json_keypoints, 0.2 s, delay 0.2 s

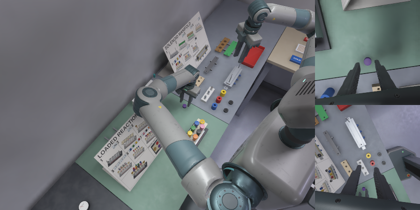R 403 -430 322, 0 0 -100, -89 46 0, 36. L 516 -183 52, 0 0 -100, 99 15 0, 41. Base. Camera 153 405 1095, 38 -37 -85, -71 -70 -1
{"right": {"points": [403.1, -429.3, 442.1, 427.6, -442.2, 322.1, 378.1, -416.9, 322.2]}, "left": {"points": [516.0, -182.7, 171.8, 546.2, -178.0, 51.8, 485.7, -187.1, 51.9]}, "base": [0.0, 0.0, 0.000]}

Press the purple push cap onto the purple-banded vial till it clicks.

{"right": {"points": [403.1, -429.1, 442.2, 427.7, -441.8, 322.2, 378.2, -416.5, 322.3]}, "left": {"points": [515.4, -181.3, 166.0, 545.8, -176.9, 46.1, 485.3, -186.1, 46.0]}, "base": [0.1, 0.0, 0.000]}
